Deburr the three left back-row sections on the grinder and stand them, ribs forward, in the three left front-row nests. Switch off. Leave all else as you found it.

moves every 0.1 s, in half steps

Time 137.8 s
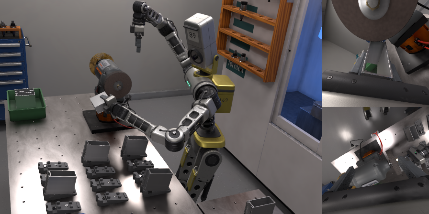C525 R474630715500600500511500401110e512609767 L435691675445509583536592514044e526694590

L516486501
L514486502
L513486500
L513484500
L514486502
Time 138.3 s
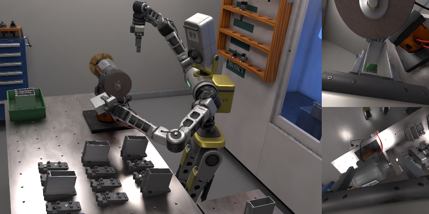C525 R474630715500600500511500401110e512609767 L436691673445509583536592514044e527694589

L512486503
L511486504
L511486504
L511488504
L511488504
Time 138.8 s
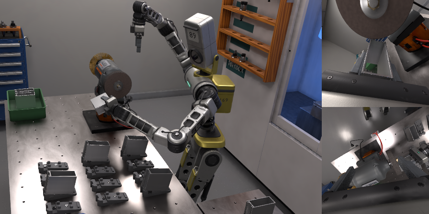C525 R474630715500600500511500401110e512609767 L437691672445509583536592514044e528694589

L511488504
L504492502
L496498501
L484502489
L475508476
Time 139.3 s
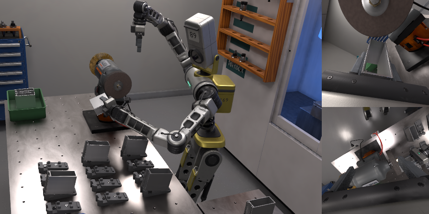C525 R475630715500600500511500401110e512609767 L435691670447507584535593514044e528697590

L480506480
L491502492
hold
hold
hold
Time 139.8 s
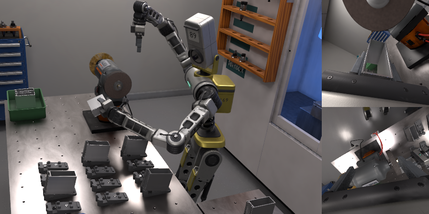C525 R475630715500600500511500401110e512609767 L433692668446507584535593514044e527698591

hold
hold
hold
hold
hold
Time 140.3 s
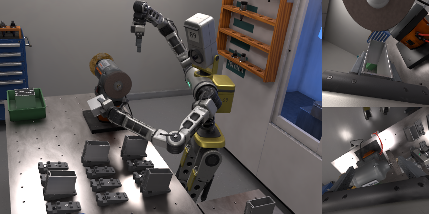C525 R475630715500600500511500401110e512609767 L432692668446507584535593514044e527698591

hold
hold
hold
hold
hold
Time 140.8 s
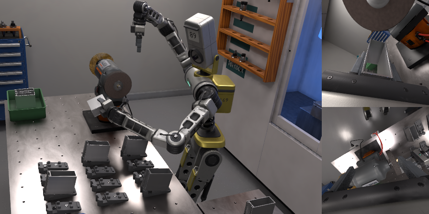C525 R475630715500600500511500401110e512609767 L432692668446507584535593514044e527698591

hold
hold
hold
hold
hold
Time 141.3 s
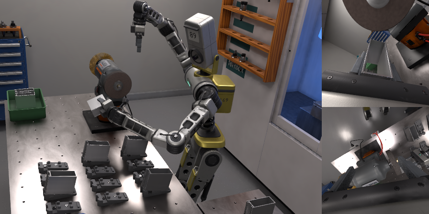C525 R475630715500600500511500401110e512609767 L432692668446507584535593514044e527698591

hold
hold
hold
hold
hold
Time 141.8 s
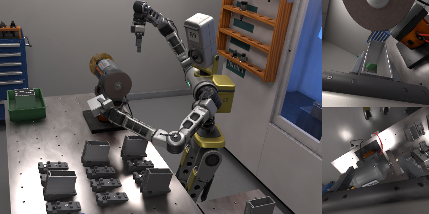C525 R475630715500600500511500401110e512609767 L432692668446507584535593514044e527698591

hold
hold
hold
hold
hold
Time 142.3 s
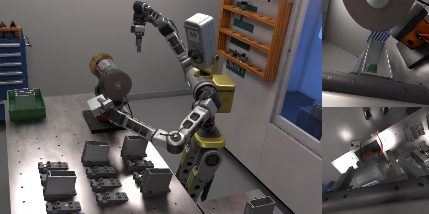C525 R475630715500600500511500401110e512609767 L432692668446507584535593514044e527698591

hold
hold
hold
hold
hold
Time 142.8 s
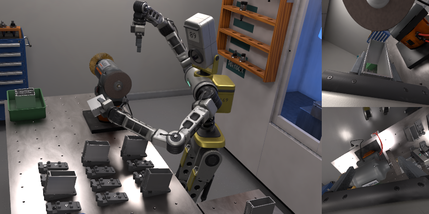C525 R475630715500600500511500401110e512609767 L432692668446507584535593514044e527698591

hold
hold
hold
hold
hold
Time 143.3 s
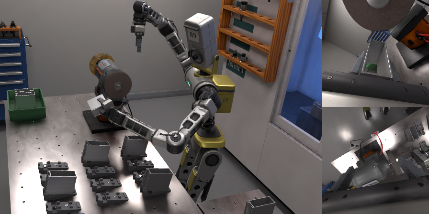C525 R475630715500600500511500401110e512609767 L432692668446507584535593514044e527698591

hold
hold
hold
hold
hold
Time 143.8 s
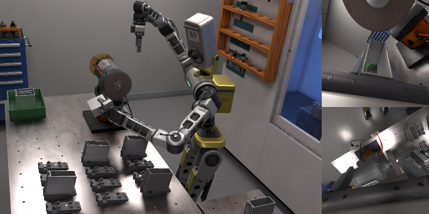C525 R475630715500600500511500401110e512609767 L432692668446507584535593514044e527698591

hold
hold
hold
hold
hold
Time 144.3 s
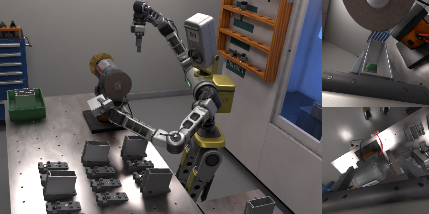C525 R475630715500600500511500401110e512609767 L432692668446507584535593514044e527698591

hold
hold
hold
hold
hold
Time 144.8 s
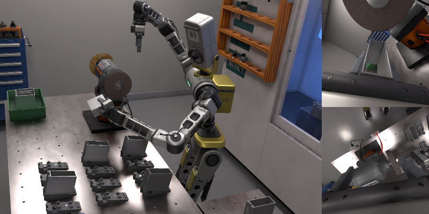C525 R475630715500600500511500401110e512609767 L432692668446507584535593514044e527698591

hold
hold
hold
L494494489505494496500
L488492477510488490500
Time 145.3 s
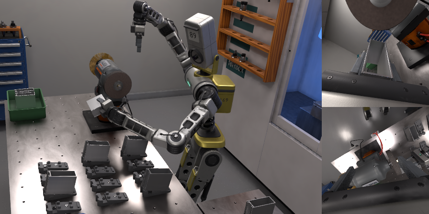C525 R475630715500600500511500401110e512609767 L432691666444506583536592518044e527698591

L482488463515482484500
L479486456517478480500
L478486454519476478500
L476486455520476480500
L476486455520476480500
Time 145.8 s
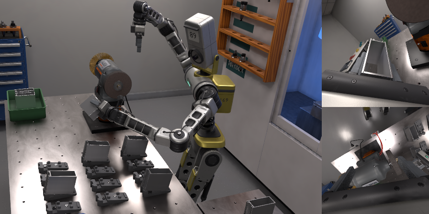C525 R475630715500600500511500401110e512609767 L426688655429505571547579540044e530693587

L478488454519476478500
L480488453519474478500
L478488454519476478500
L477488452519476478500
L477490450520474480500
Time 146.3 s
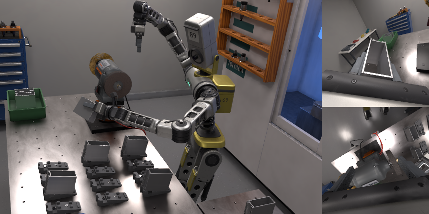C525 R475630715500600500511500401110e512609767 L419685642417511554549559564044e531678582

L478494447520472483500
L478498444521472484500
L476502438520472487500
L476508435520470490500
L475512434521470494500e494484505
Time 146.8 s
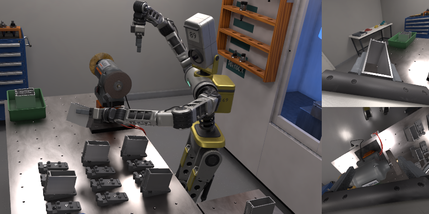C525 R475630715500600500511500401110e512609767 L413686626406513533535540585044e530663582

L475514431520468497500e495496504
L477522430519468498500e491510504
L477522430518468501500
L479524428518468501500
L479524428517466502500
